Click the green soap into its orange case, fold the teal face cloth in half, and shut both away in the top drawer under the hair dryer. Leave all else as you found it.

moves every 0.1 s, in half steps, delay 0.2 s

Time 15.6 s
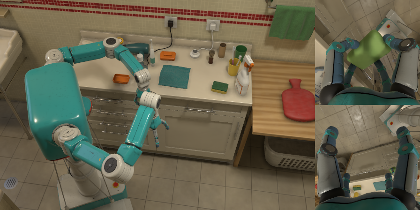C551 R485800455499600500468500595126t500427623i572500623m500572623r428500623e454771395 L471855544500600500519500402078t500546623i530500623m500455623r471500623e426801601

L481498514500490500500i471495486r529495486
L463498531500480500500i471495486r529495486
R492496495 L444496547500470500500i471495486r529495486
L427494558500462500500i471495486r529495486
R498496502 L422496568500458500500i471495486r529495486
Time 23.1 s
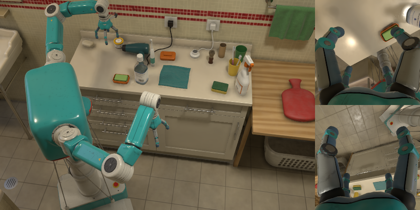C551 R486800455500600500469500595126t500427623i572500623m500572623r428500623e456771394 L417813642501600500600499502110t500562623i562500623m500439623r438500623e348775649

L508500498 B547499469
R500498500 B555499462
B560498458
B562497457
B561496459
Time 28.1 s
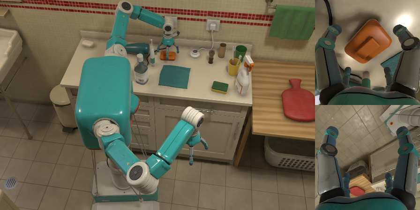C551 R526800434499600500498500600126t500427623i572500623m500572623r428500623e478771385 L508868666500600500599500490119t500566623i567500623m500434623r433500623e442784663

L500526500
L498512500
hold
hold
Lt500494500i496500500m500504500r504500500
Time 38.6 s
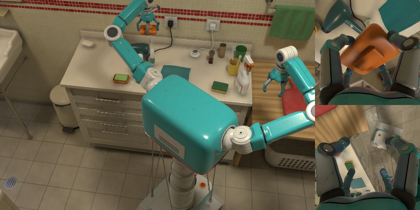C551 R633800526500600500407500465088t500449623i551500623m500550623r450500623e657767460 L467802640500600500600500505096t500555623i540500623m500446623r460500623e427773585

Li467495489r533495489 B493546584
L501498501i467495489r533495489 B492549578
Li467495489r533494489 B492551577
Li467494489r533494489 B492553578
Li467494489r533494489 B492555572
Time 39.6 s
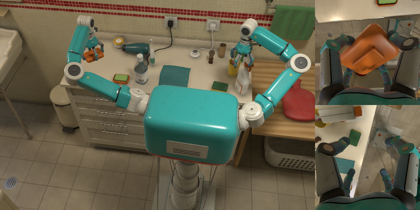C551 R599800571500600500437500422088t500449623i551500623m500550623r450500623e654767526 L399803586500600500584500555096t500555623i540500623m500446623r460500623e392773519

Li467494489r533494489 B492566552
Li467494489r533494489 B493567551
Li467494489r533494489 B495568548
L501500502i467494489r533494489 B497569540
R501498497 Li467494489m500536493r533494489 B499570537
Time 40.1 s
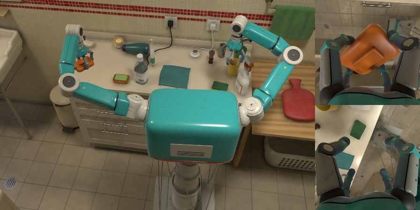C551 R590800576500600500446500416088t500449623i551500623m500550623r450500623e649767537 L389803570500600500578500563096t500555623i540500623m500446623r460500623e389773502

Li467494489r533494489 B501571528
Li467494489r533494489 B503571521
L501496498t500478499i467494489r533494489
Li467494489r533494489
R500498500 L501500506i467494489r533494489
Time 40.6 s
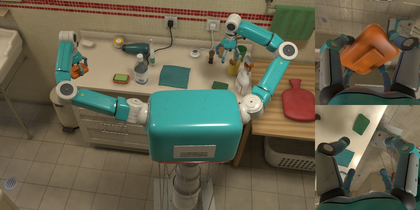C551 R581800580500600500454500411088t500449623i551500623m500550623r450500623e643767548 L381802554500600500571500571096t500555623i540500623m500446623r460500623e389773487

Li467494489r533494489
R505496495 Li467494489r533494489
Li467494489r533494489
Li467494489r533494489
R496498499 L495498495i467494489r533494489
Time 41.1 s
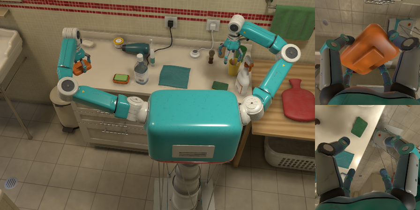C551 R587800577500600500449500414088t500449623i551500623m500550623r450500623e647767541 L386802564500600500575500566096t500555623i540500623m500446623r460500623e389774496

Li467494489r533494489
L502498502i467494489r533494489 B500500498 E501500
L504496501i467494489r533494489 E514501
L495490485i467494489m500535494r533494489 E540502
R505492495 L503500508500502500500i467494489r533494489 E574504
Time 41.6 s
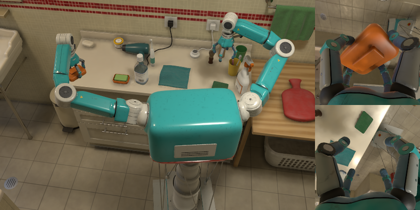C551 R578800580500600500457500410088t500449623i551500623m500550623r449500623e641767550 L379802550500600500569500573096t500555623i540500623m500446623r460500623e388773482

R510506511498502500500 L508500527498502500500i467494489m500536494r533494489 E603505
R502502504 L501498510i467494489r533494489 E619506
R493492490 L493496486i467494489r533494489 E618506
R492492490502498500500 L494494480502498500500i467494489m500535494r533493489 E599505
L498498493i467493489r533493489 E566504
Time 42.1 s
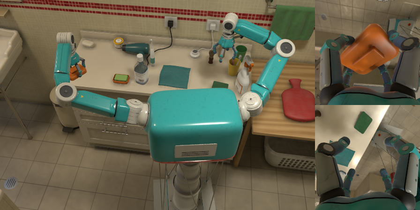C551 R581800580500600500454500411088t500449623i551500623m500550623r449500623e643767548 L381802555500600500571500570096t500555623i540500623m500446623r460500623e389774488

R499502506 L500500500i467493489r533493489
R497498501 L497498496i467493489m500536494r533493489
Li467493489r533493489
L500496496i467493489r533493489
Li467493489m500535494r533493489
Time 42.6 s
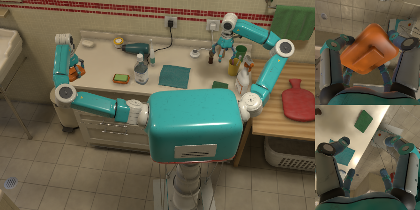C551 R580800580500600501454500411088t500449623i551500623m500550623r449500623e643767549 L380802555500600500571500571096t500555623i540500623m500446623r460500623e389773487

Li467493489r533493489
Rt500501500i499500500m500499500r501500500 Li467493489r533493489
R493504500500494500500 L507504504500502500500i467493489r533493489
R481516505500488500500t500502500i498500500 L516514517500508500500i467493489r533493489
R466534509500480500500t500502500i497500500m500497500r503500500 L530532535500518500500i467493489r533493489
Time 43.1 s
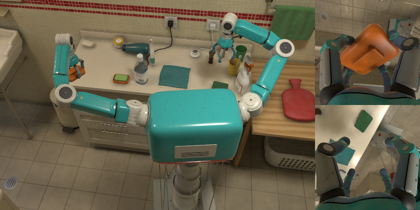C551 R580800581500600501456500410087t500450623i550500623m500550623r450500623e642767549 L381803555500600500571500570096t500555623i540500623m500446623r460500623e389774487

R454548514500470500500t500509499i487500499m500488499r512500499 L545550553500526500500i467493489r533493489
R447554517500466500500t500503500i495500500m500496500r504500500 L555558563500530500500i467493489r533493489
R445554517500466500500t500503500i496500500m500496500r504500500 L558560566500532500500t500479499i467493489r533493489
R444554515500464500500t500503500i496500500m500495500r505500500 L558560566500534500500i467493489r533493489
R444554515500464500500t500501500i499500500m500499500r501500500 L559560565501534498500i467493488m500536493r533493489
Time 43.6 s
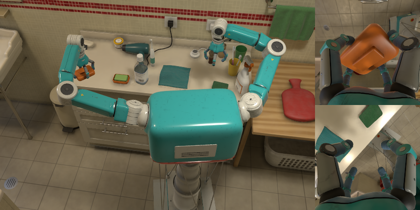C551 R567813585500600500481500402075t500455623i543500623m500543623r456500623e633773557 L393816569500600500586500551096t500555623i540500623m500446623r460500623e388780499

R446556516500466500500t500505500i496500500m500496500r504500500 L557560564501532498500i467493488r533493489
R446554516502466501500i494500499m500494499r506500499 L556560565500532500500i467493489m500535494r533493489
R446554516502464501500t500501500i499500500m500499500r501500500 L558560566502532501500i467493489r533493489
R446554516500464500500t500505500i495500500m500495500r505500500 L559560565503532499500i467493489r533493489
R444554515500466500500t500505500i496500501m500496501r504500501 L557560564500532500500i467493489r533493489
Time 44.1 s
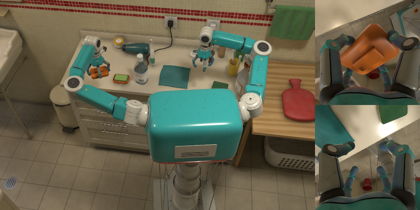C551 R552829589500600500515500401064t500460623i537500622m500538623r462500623e620782564 L409834588500600500597500523096t500555623i540500623m500446623r460500623e393791518

R444554515502466501500m500495500r505500500 L556560565500532500500i467493489r533493489
R446554516503466499500t500505500i496500500m500495500r505500500 L557558564503532499500i467493489r533493489
R447554514502466501500t500505500i495500500m500495500r505500500 L558556562503532499500i467493489r533493489
R456544510500472500500t500505500i495500500m500495500r505500500 L545546549500526500500i467493489r533493489
R467532508500478500500t500504499i494500499m500494499r506500499 L531530533500518500500i467493489r533493489
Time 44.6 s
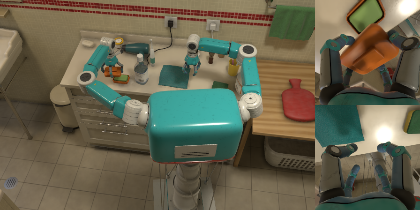C551 R536847594500600500549500413049t500468623i531500623m500531623r469500623e605791567 L426852608500600500599500489096t500555623i540500623m500446623r460500623e405802536

R481516505502488501500t500510497i486500495m500486495r514500495 L516514517502510501500i467493489r533493489
R493504500502496501500t500501500i498500500m500498500r502500500 Li467493489r533493489
R499496497i503500501m500504501r497500501 L501496498i467493489r533493489
Li467493489r533493489
Ri504500501m500504501r496500501 Li467493489r533493489
